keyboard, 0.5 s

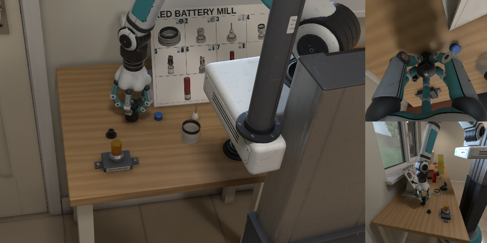R -62 1090 1240, -1 100 1, 42 1 -91, 36, tips 0 -24 147, 24 -8 146, 15 22 147, -16 22 146, -25 -8 146. Base. Camera 1149, 6 68 73, 100 -8 0

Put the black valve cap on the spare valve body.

> a7 r56 s40 i5 q9 j8 x15
